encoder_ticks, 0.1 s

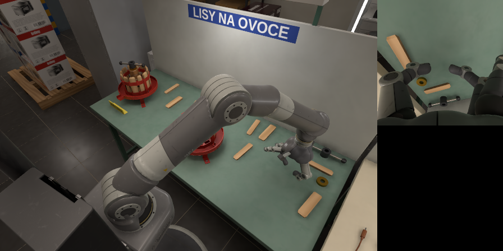R joints 39 48 0 80 -16 63 -110, 559 -404 94, -1 2 -100, 59 80 0, 39, tips 0 -32 158, 30 125 157, 0 30 161, -30 123 158. Torso joints 725. Base. Camera -101 -361 926, 59 41 -70, 51 -86 -7
2490,2592,2044,2958,1862,2759,799,39,0,-32,158,30,125,157,0,30,161,-30,123,158,725,0,0,2048

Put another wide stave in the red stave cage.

2544,2658,2062,2867,1836,2775,680,39,0,-33,158,30,124,157,0,30,161,-30,124,157,725,0,0,2048
